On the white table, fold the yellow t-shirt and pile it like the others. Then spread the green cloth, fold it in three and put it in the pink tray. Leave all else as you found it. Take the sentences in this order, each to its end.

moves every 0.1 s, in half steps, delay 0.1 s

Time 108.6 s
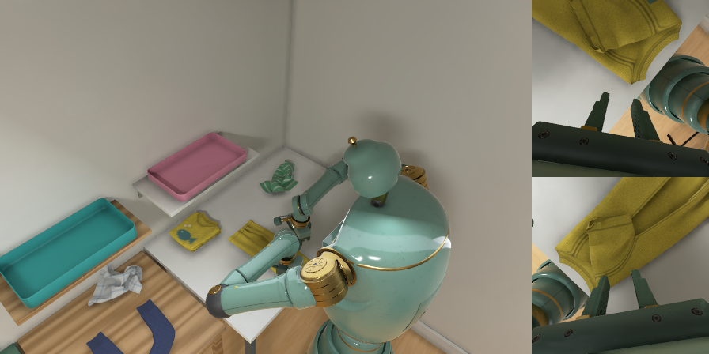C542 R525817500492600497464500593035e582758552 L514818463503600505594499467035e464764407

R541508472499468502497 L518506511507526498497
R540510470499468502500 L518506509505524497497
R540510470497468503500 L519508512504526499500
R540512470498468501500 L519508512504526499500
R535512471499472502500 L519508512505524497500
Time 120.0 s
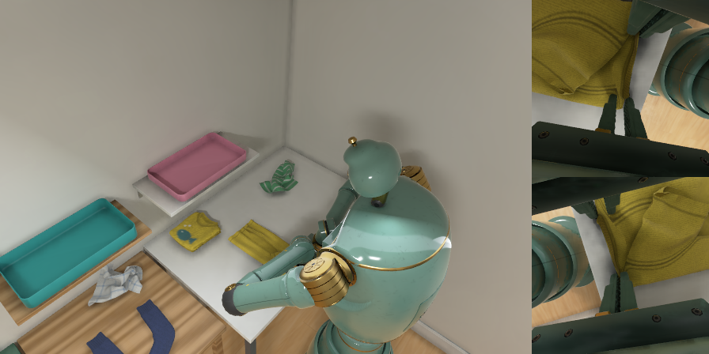C542 R538832488476597503427480566003e591772547 L522832469492599507574511434013e475775415

L495504503500500500495
hold
hold
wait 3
R500500500 L498500499
R499494502 L498494501
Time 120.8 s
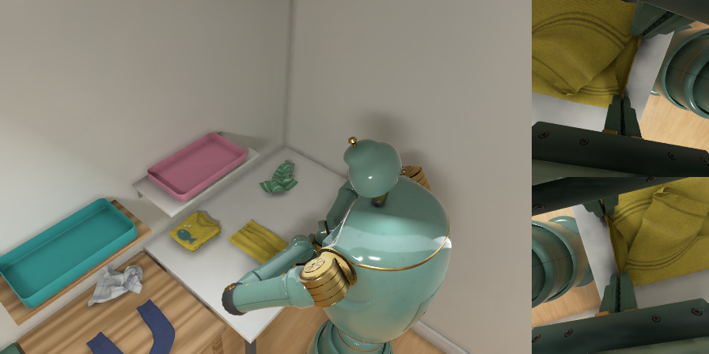C542 R538832488476597503427480566003e591772547 L522832469492599507574510434002e474775416

R494484507 L492484506501500498500
R489474509 L489474509502500499500
R487470511499500498500 L487470511504500499500
R483470514 L486470513
R483472514501500498500 L483470516502500499500
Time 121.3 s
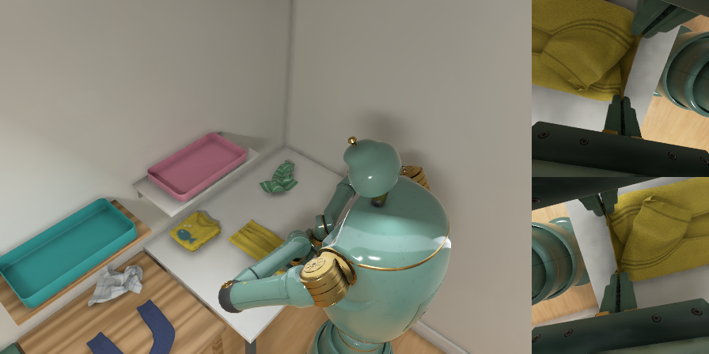C542 R536826491477597502427481566003e589769549 L519827471493599509574511434002e472772416

R483472516501500498500 L482472518502500499500
R480472517 L480472517504500499500
R478472519501500498500 L479472517
R478474519 L478474519502500499500
R478476519501500498500 L478476519502500499500
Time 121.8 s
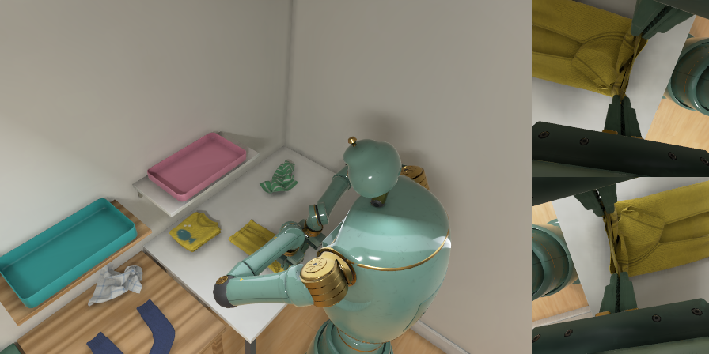C542 R531819495479598503427482566003e586763551 L514819476494599511574512434002e469767417

R477476521501500498500 L476476520504502499500
R475478522 L476478520
R475478522499500498500 L474478524504500499500
R474480524 L474480524
R472482523501500498500 L472482523502500499500
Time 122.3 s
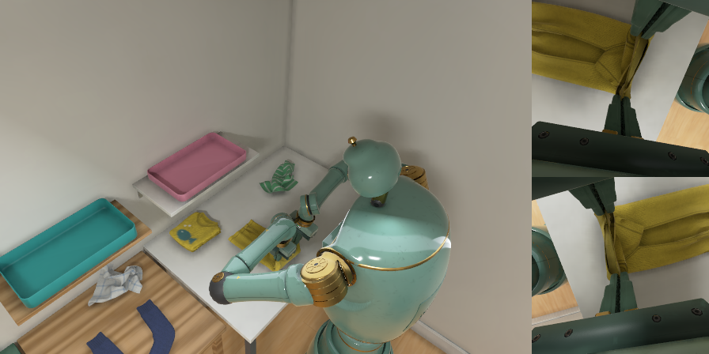C542 R524813501481598502427484566003e583757553 L507813482495599514574513434002e466762417

R473484521501500498500 L472484523504500499500
R484490512 L483490514
hold
hold
hold
